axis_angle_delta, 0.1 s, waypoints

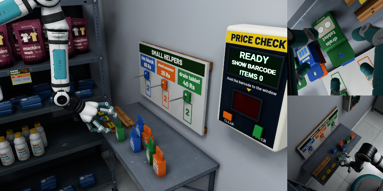R 556 -71 112, 72 -20 -66, 63 -18 75, 91, tips 0 -53 146, 51 -16 146, 32 43 146, -31 44 147, -51 -17 147. Base. Camera 119 -956 663, 54 74 -40, 80 -60 -3

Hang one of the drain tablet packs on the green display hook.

position: 0.2 0.0 -0.1; rotation: -0.27 -0.95 -0.14 0.5; gripper: 9.1; thumb: 0.0 0.0 0.0; index: 0.0 0.0 0.0; middle: 0.0 0.0 0.0; ring: 0.0 0.0 0.0; little: 0.0 0.0 0.0
base: 0.0 0.0 0.0
